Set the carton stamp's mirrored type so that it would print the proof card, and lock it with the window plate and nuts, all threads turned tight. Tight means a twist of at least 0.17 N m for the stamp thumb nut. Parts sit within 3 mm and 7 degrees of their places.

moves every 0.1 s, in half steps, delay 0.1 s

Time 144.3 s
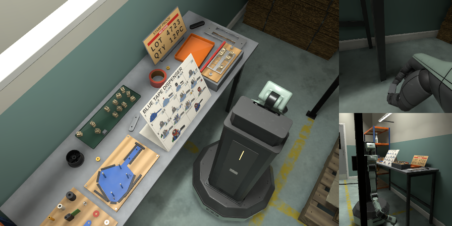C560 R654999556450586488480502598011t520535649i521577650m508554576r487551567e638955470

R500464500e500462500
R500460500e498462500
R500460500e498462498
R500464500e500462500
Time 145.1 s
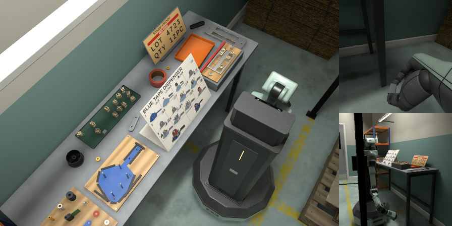C560 R654999556450586488480502598011t520535649i521577650m508554576r487551567e638938470

R500464500e500462500
R500464500e500462500
R500462500e500462500
R500462500e500462500
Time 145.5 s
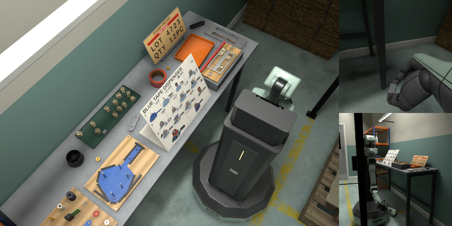C560 R654992556450586488480502598011t520535649i521577650m508554576r487551567e638930470

R500462500e500462500
R500462500e500462500
R500462500e500462500
R500462500e500462500
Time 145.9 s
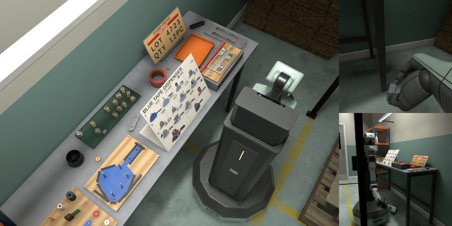C560 R654984556450586488480502598011t520535649i521577650m508554576r487551567e638921470

R500462500e500462500
R500464500e500462500
R500462500e498462498
R500462500e498462500
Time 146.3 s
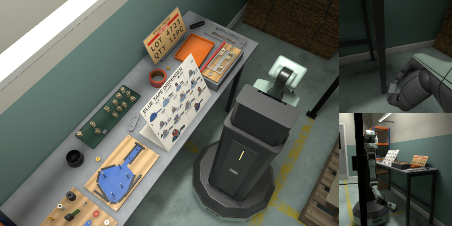C560 R654976555450586488480502598011t520535649i521577650m508554576r487551567e638913470

R500460500e500462500
R500464500e500462500
R500464500e500462500
R500462500e500462500
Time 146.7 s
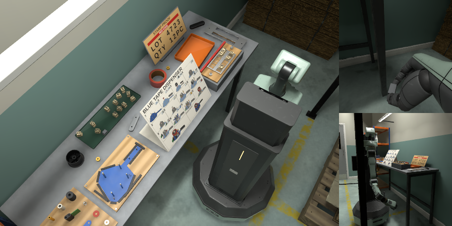C560 R654966555450586488480502598011t520535649i521577650m508554576r487551567e638904470

R500462500e500462500
R500462500e500462500
R500462500e500462500
R500462500e498462500
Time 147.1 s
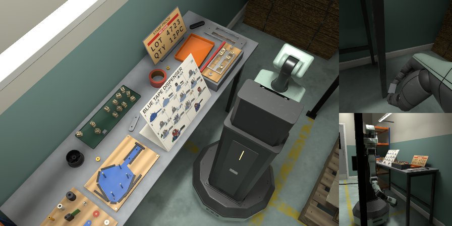C560 R654958556450586488480502598011t520535649i521577650m508554576r487551567e638896470

R500462500e500462500
R500462500e498462500
R500464500e500462500
R500468500e500462500
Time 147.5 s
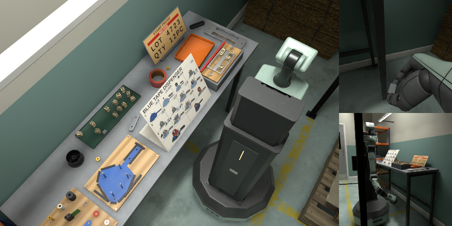C560 R654949556450586488480502598011t520535649i521577650m508554576r487551567e638887470

R500474500e500462500
R500480500e500470500
R500488500e500484500
R500494500e498496498
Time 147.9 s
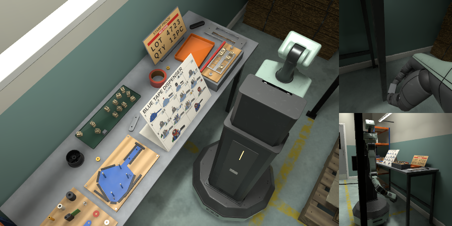C560 R654944555450586488480502598011t520535649i521577650m508554576r487551567e638880470

hold
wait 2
R500498502
R500492502e500492500
R500480500e500480498
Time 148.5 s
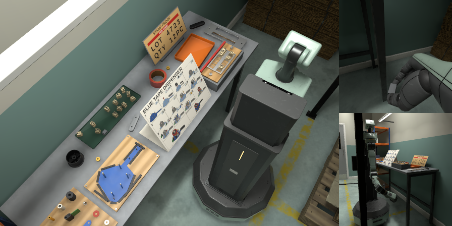C560 R654944556450586488480502598011t520535649i521577650m508554576r487551567e638879470

R500470500e498470498
R500462500e498464498
R500454500e498462498
R500452500e498462498
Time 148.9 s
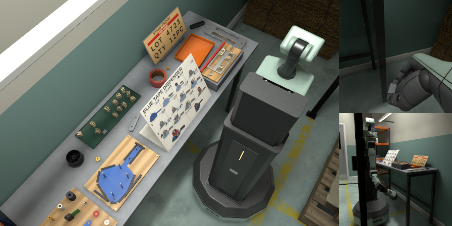C560 R654936556450586488480502598011t520535649i521577650m508554576r487551567e638873470

R500458500e498462498
R500462500e500462498
R500464500e500462500
R500462500e500462498
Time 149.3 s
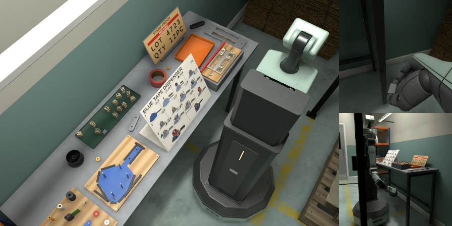C560 R654927556450586488480502598011t520535649i521577650m508554576r487551567e637865470

R500462500e500462498
R500464500e500462498
R500460500e498462498
R500460500e498462498
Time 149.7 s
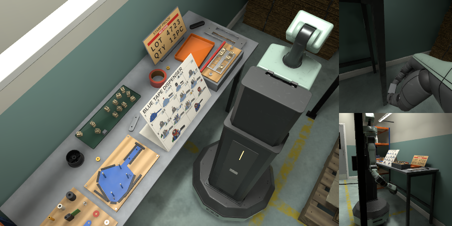C560 R654918556450586488480502598011t520535649i521577650m508554576r487551567e638856470

R500464500e500462500
R500466500e500462500
R500462500e500462498
R500460500e498462498
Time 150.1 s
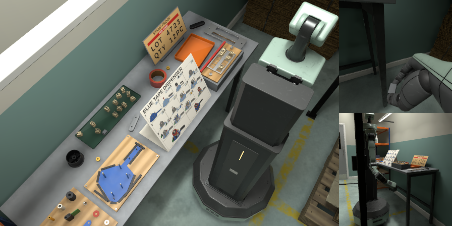C560 R654910556450586488480502598011t520535649i521577650m508554576r487551567e638848470

R500462500e500462498
R500462500e500462498
R500464500e500462500
R500464500e500462500
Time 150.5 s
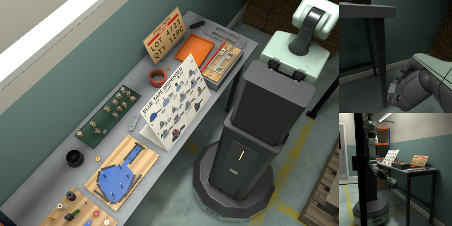C560 R654903556450586488480502598011t520535649i521577650m508554576r487551567e637840470

R500462500e500462498
R500462500e500462498
R500468500e500462500
R500476500e502462500
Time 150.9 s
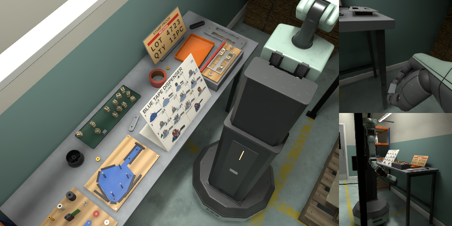C560 R654893556450586488480502598011t520535649i521577650m508554576r487551567e638831470

R500486500e500476500
hold
hold
hold
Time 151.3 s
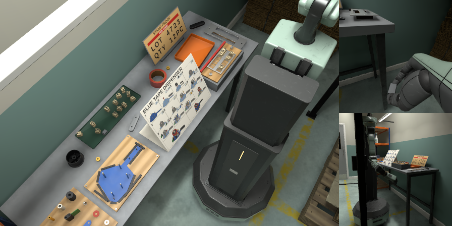C560 R654891556450586488480502598011t520535649i521577650m508554576r487551567e638826470

hold
R506478503502504496500
R512454505503508490500
R517432506501514486500
R523414510502516482500
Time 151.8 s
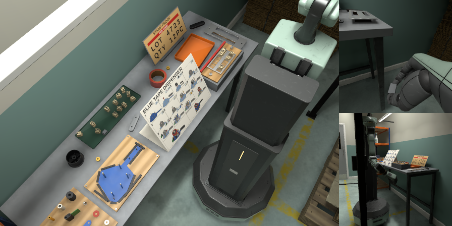C560 R655886556453588490483502599011t520535649i521577650m508554576r487551567e636827468

R527402513502518480500
R529394513502520478500
R529390513500520476500
R529390515499520476500
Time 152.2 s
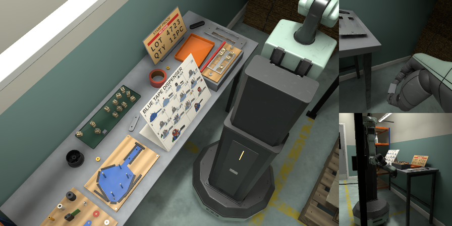C560 R661868559464593497496501600011t520535649i521577650m508554576r487551567e632829465

R528390517498520478500
R530390517498520478500
R530390517496520477500
R529396515494518477500
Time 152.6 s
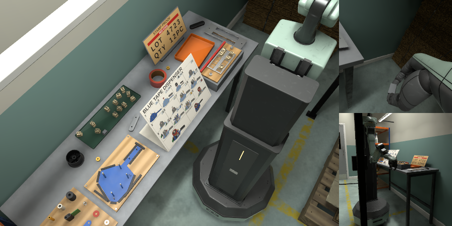C560 R669841563484599502514500599011t520535649i521577650m508554576r487551567e634827470

R523414512496514481500
R517434510497512486500
R509462507497506492500
hold
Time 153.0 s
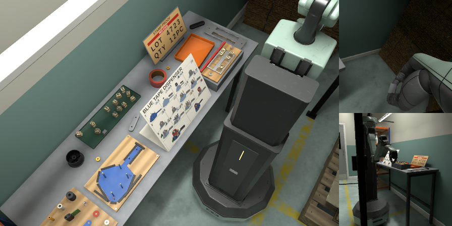C560 R675822565499600501526499597011t520535649i521577650m508554576r487551567e638823481

hold
R500500500500500500500
B497500500
B491500500
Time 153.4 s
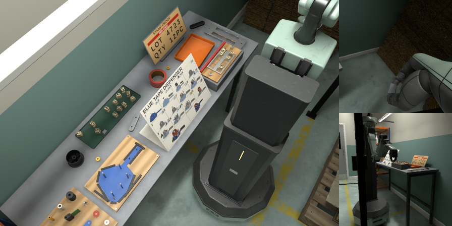C560 R675820566500600500527500596011t520535649i521577650m508554576r487551567e639822482

B483500500
B475500500
B468500500
B462500500
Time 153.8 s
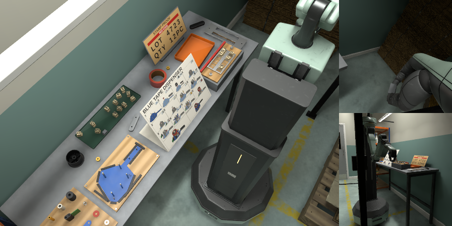C560 R672821560500600500527500596011t520535649i521577650m508554576r487551567e635822476

B456500500
B451500500
B446500500
B443500500
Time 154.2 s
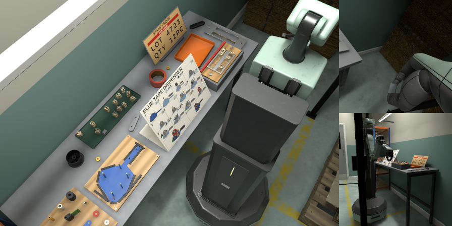C560 R661821544500600500527500596011t520535649i521577650m508554576r487551567e624822460

B440500500
B438500500
B438500500
B439500499
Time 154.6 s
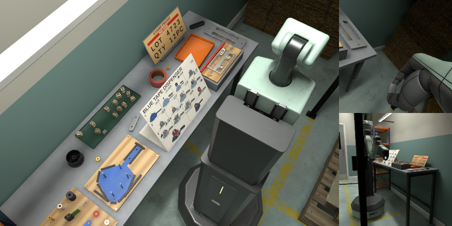C560 R646821522500600500527500596011t520535649i521577650m508554576r487551567e610822438

B440500499
B442500500
B445500500
B450500500
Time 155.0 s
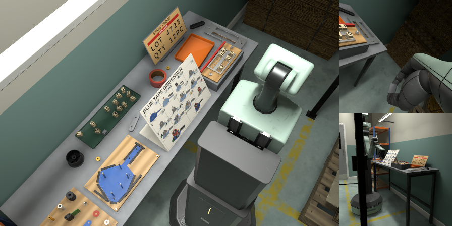C560 R633820502500600500527500596011t520535649i521577650m508554576r487551567e595822416

B455500500
B461500500
B467500500
B474500500
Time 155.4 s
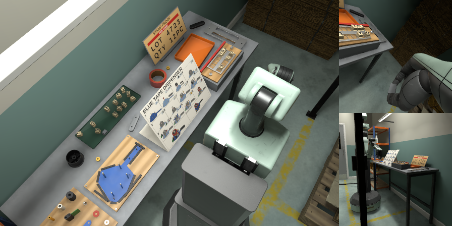C560 R621820484500600500527500596011t520535649i521577650m508554576r487551567e584822399

B482500500
B489500500
hold
hold
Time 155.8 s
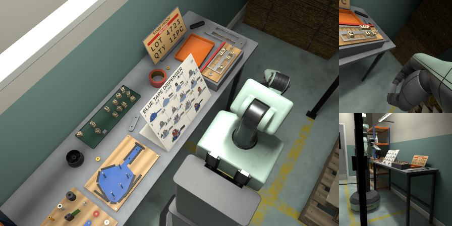C560 R615820475500600500527500596011t520535649i521577650m508554576r487551567e579822392

R490478501500500498500 B500500500
R472456497501500494500
R440448494501502488500
R412454493502502482500
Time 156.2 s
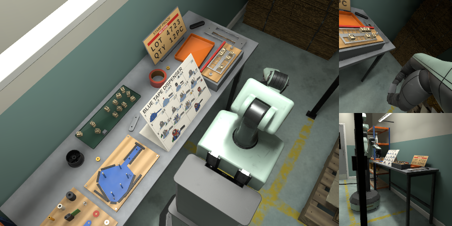C560 R614817475501600501527499596011t520535649i521577650m508554576r487551567e578821394

R400466492502502480500
R400478492502500480500
R402484492502500480500
R406490492502500482500
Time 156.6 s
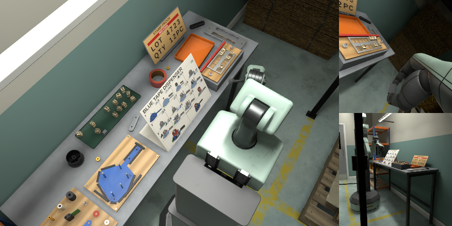C560 R595808473515599503528493596011t520535649i521577650m508554576r487551567e566823394

R408492492502500482500
R408496492500500482500
R408496492500498482500
R407496488502496482500
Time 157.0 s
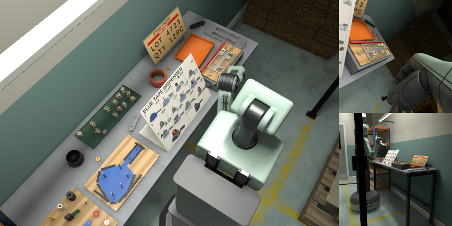C560 R573805471531595505526486596011t520535649i521577650m508554576r487551567e553825391

R401494484502494482500
R398490477502490484500
R396486471500484484500
R397484463499480486500
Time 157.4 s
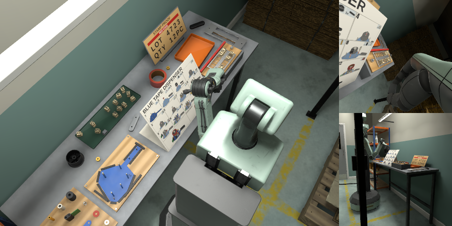C560 R552803467544589509519481596011t520535649i521577650m508554576r487551567e542826386

R398482457501478488500
R402480452501474490500
R405476448501470492500
R409474444500468496500
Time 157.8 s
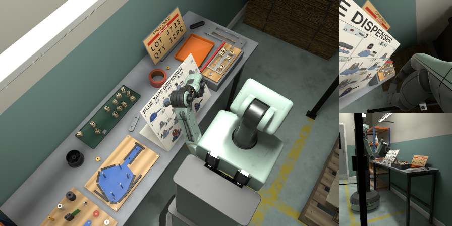C560 R529799458551584518501478598011t520535649i521577650m508554576r487551567e533826380

R412472441498466496500
R414470439498466496500
R414470437500464498500
R412472441500464498500
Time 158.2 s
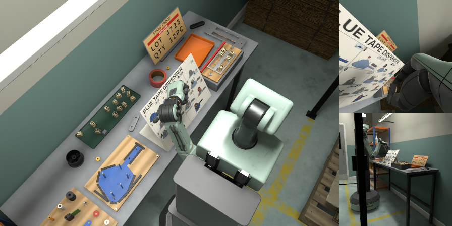C560 R509792446548581532475478594011t520535649i521577650m508554576r487551567e525826375

R411472445498468498500
R407474450496470498500
R402478458498472496500
R399480463498474496500
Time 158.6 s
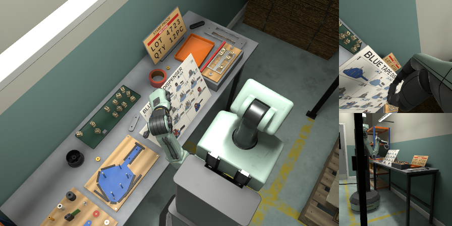C560 R492787434542580543454478586011t520535649i521577650m508554576r487551567e515823370

R397482469498478496500
R394484475498482496500
R391486481498484496500
R389490486496486496500
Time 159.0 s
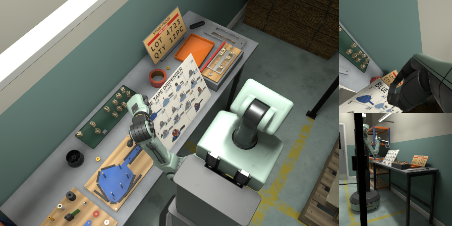C560 R466782426537578550438481576011t520535649i521577650m508554576r487551567e503817367

R388492492496490496500
R390494497498492496500
R389500501499492494500
R389508503499494494500
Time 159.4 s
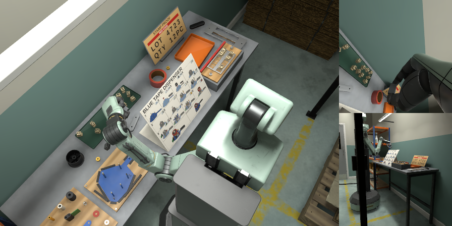C560 R445780423537578551432485572011t520535649i521577650m508554576r487551567e491809365

R389518503500496496500
R393532503500496496500
R399548504498494496500
R409562503498494498500
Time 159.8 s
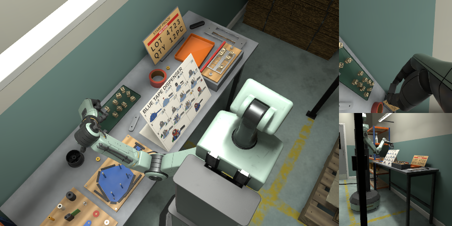C560 R421783422540575552430489570011t520535649i521577650m508554576r487551567e481800364

R419574504498496498500
R431586505498496498500
R443596504
R455604503500496500500
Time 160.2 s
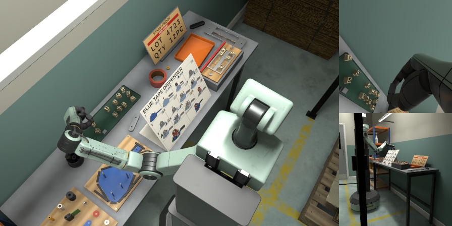C560 R401797422543574553428492569011t520535649i521577650m508554576r487551567e476795364

R465606504
R474610503
R481612504498498502500
R487610505
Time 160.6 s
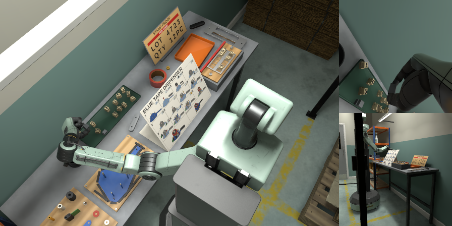C560 R392820422543572554427493568011t520535649i521577650m508554576r487551567e475794363

R493608505
R498594504498500502500
R502572504
R502546504
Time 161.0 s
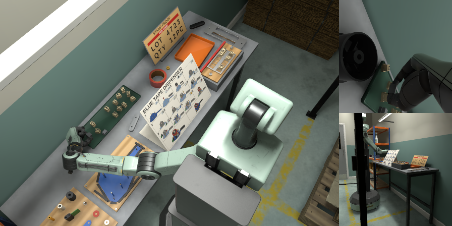C560 R389845422543572554426494567011t520535649i521577650m508554576r487551567e474792363

R502520502
hold
hold
hold
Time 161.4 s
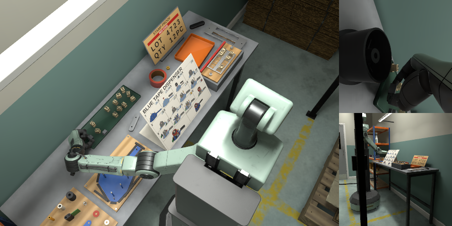C560 R389851422543573554426494567011t520535649i521577650m508554576r487551567e473791363

R500504500
R498510500
R498508500
R500504500
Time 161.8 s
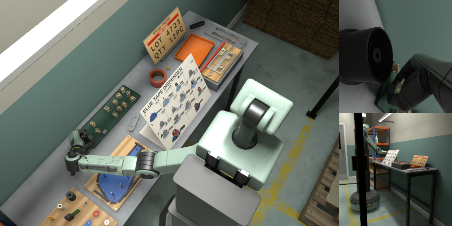C560 R389852422542573553426494567011t520535649i521577650m508554576r487551567e473791363

hold
hold
hold
Rt501507499i501494499
Rt501500500i500499500
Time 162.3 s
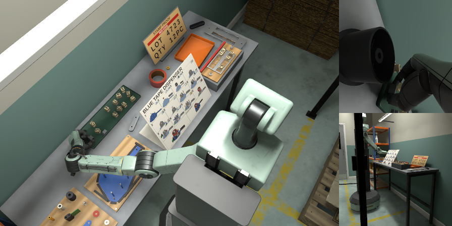C560 R389853422542573553426494567011t520535649i521577650m508554576r487551567e472790363

Rt500499500i500501500
hold
Rt500499500i500501500
hold
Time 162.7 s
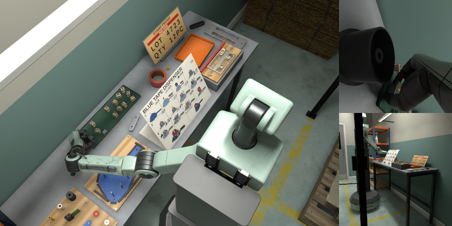C560 R389853422542573553426494567014t520533649i521579650m508554576r487551567e472790363

Rt499495500i499505500m500500501r500500501
Rm500499506r500498506
Rm500500507r500497508
Rm500500507r500497508
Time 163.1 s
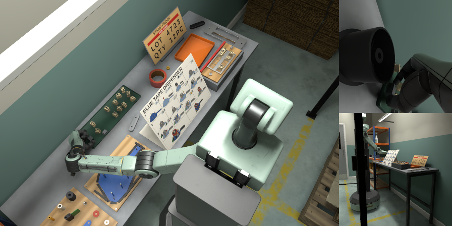C560 R389853422542573553426494567020t520529649i520583650m508553578r487551569e472790363

Rm500500503r500499506
Rm500500503r500500504
R500498500m500500503
R500490500
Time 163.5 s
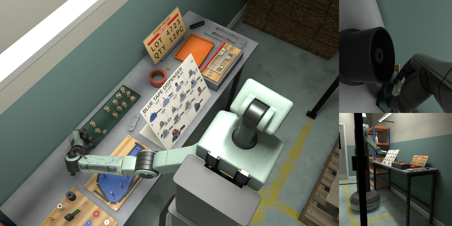C560 R389853422542573553426494567021t519528649i520584651m508553585r487548578e472790363

R500482500m499500503r500500501
R502476500
R504476502495500506500t500502499i500496499m500500502
R505484507484500514500t501506499i501492499m500500499r500500499
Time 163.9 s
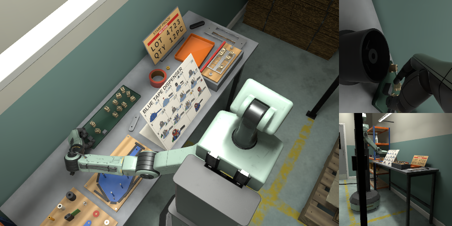C560 R389850422542573553426494567021t519528649i520584651m508552588r487548580e474792363

R509492509476502520500t500501500i500498500m500500501r500501500
R513492513471502525500t500504499i500496499m500500499r500500499
R512492515467500531500t499499500i499503500m500500502r500500501
R514492516464500532500m500500501
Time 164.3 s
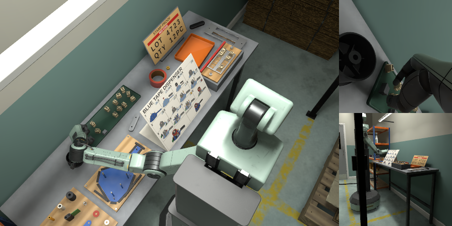C560 R390847424531586540428494569015t520532648i520579650m508552588r487549579e482800367

R516490518460502536500t500498501
R520492522454502539500i500501500
R520494522451500541500
R520494522451498541500
